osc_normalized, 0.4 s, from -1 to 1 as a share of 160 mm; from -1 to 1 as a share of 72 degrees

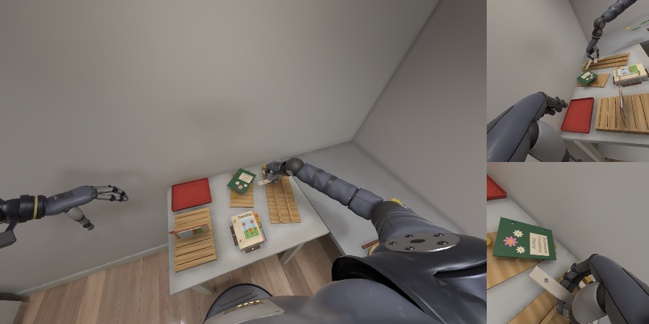R 557 -317 98, 0 0 -100, 99 13 0, 18, tips 15 29 124, 24 62 125, 7 61 125, -10 41 59, -22 41 53. L 484 314 281, 0 -24 -97, -51 84 -21, 96, tips 15 12 123, 21 -106 124, 4 -106 125, -13 -107 122, -28 -104 102. Base. Camera 126 -25 771, 64 -21 -74, -31 -95 0

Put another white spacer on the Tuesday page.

[-0.214, 0.285, 0.063, 0.000, -0.002, 0.215, 0.93, 0.000, 0.000, 0.000, 0.000, 0.000, 0.000, 0.000, 0.000, 0.000, 0.000, 0.000, 0.000, 0.000, 0.000, 0.000, 0.000, 0.000, 0.000, 0.000, 0.000, 0.000, -1.00, 0.000, 0.000, 0.000, 0.000, 0.000, 0.000, 0.000, 0.000, 0.000, 0.000, 0.000, 0.000, 0.000, 0.000, 0.000, 0.000, 0.000, 0.000]
